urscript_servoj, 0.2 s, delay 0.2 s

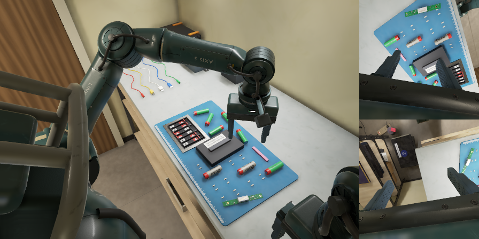R joints 137 50 -106 112 -55 98 -120, 362 -205 239, 0 0 -100, 0 100 0, 110. L joints 131 14 -126 77 -45 81 -87, 503 82 186, -1 0 -100, -73 68 1, 73. Torso joints 316. Base. Camera 190 -206 634, 29 68 -68, 87 -48 -10
servoj([2.3864, 0.8689, -1.8552, 1.9518, -0.9660, 1.7135, -2.0904]) # right
rq_move(0) # right
servoj([2.2823, 0.2415, -2.1982, 1.3464, -0.7896, 1.4078, -1.5155]) # left
rq_move(86) # left
set_torso([0.316])
set_base([0.000, 0.000, 0.0000])

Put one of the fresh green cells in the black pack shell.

servoj([2.3853, 0.8698, -1.8557, 1.9527, -0.9666, 1.7122, -2.0905]) # right
servoj([2.0041, 0.0675, -2.1981, 0.9998, -0.8636, 1.3734, -1.1089]) # left
set_base([0.000, 0.000, 0.0001])
